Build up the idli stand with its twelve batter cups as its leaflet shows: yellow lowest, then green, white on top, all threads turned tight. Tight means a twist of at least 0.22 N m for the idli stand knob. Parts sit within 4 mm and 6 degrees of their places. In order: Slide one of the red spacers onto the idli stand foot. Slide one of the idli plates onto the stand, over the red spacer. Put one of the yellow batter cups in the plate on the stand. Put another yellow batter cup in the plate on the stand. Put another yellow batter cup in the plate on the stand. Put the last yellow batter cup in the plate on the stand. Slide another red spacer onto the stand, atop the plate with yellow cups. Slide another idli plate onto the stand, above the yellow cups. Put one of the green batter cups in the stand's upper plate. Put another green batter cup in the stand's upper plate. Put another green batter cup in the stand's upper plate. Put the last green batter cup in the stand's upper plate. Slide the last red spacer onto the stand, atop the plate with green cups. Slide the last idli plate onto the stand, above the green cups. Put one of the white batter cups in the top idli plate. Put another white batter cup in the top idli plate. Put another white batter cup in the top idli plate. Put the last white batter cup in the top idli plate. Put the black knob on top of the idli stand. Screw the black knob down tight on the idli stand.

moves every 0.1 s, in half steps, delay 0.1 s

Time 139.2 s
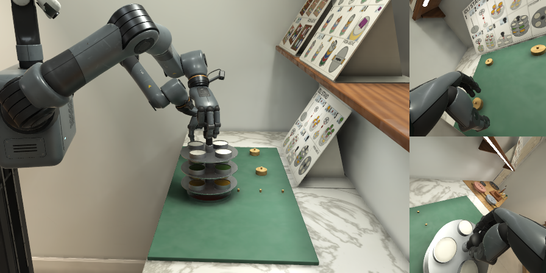C517 R505587533501600500523500403028t515524623i525568625m506569624r487542557e461511479 L497616606500600500422500437056t517490624i527418625m506417624r487459566e409530640

hold
R502500500502502502500
hold
Rt504518496i499493498m500493498
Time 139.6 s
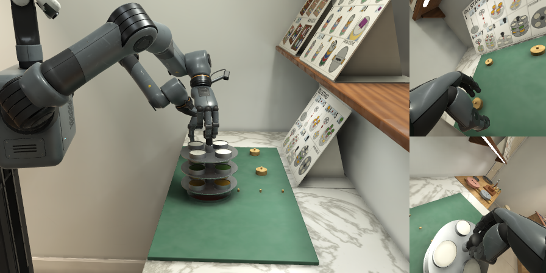C517 R505587533501600501515501401029t515523623i525568625m506569624r486543556e460511483 L497616606500600500422500438056t517490624i527418625m506417624r487459566e409530640

Rt502508499i500497499m500497499e495492505
R502500500502498502500t500499500i500501500m500501500
R502500500502488502500t500499500e484482504
R500500500500472502500t500499500i500502500m500502500
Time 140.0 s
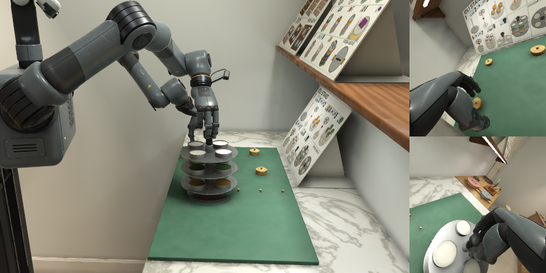C517 R505587533501600501516501401031t515522624i526569625m506570625r486543556e459510484 L497616606500600500422500438056t517490624i527418625m506417624r487459566e409530640

R498500500500444502500t500499500i500502500m500502500
R498500500502416502500t500497500i500504500m500504500
R498500500502402500500t501496500i500505500r500498504
R498500500502398500500t501498500r500497506
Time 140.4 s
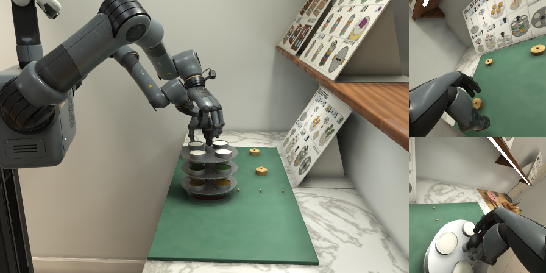C517 R505587533500600501561501420037t515519624i526572625m506573625r486543556e456505477 L497616606500600500422500438056t517490624i527418625m506417624r487459566e409531640

R496500501502396500500m500501500r500498507
R496502501502396500500r500500506e490502398
R498502500502396502500r500500504
R498500498502396502500e488522401
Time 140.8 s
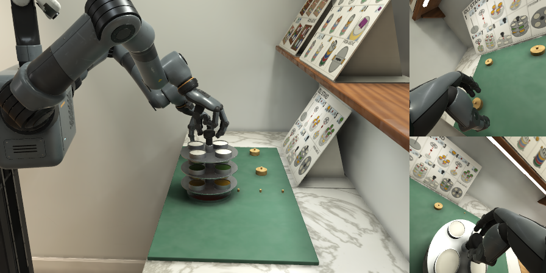C517 R505587533500600501599500486041t516518624i526575625m506575625r487540565e455504458 L497616606500600500422500438056t517490624i527418625m506417624r487459566e408531640

R497500496502398502500t501501500r500500501
R500500498504398499500r500500501e486526427
R502500498504406499500
R502498500502420500500
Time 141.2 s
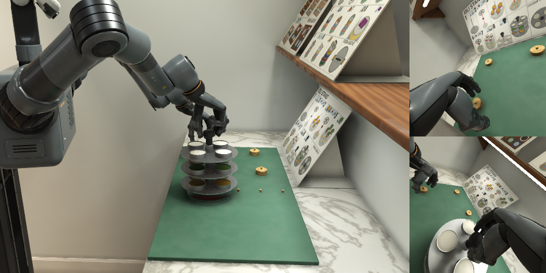C517 R505587532500600501581500559040t517518624i526575625m506575625r487540566e452509440 L497616606500600500422500438056t517490624i527418625m506417624r487459566e409530640

R502498502502430502500
R502500502502432502500e523552477
R502500500502428500500e537584475
R501500496502424500500e540596484
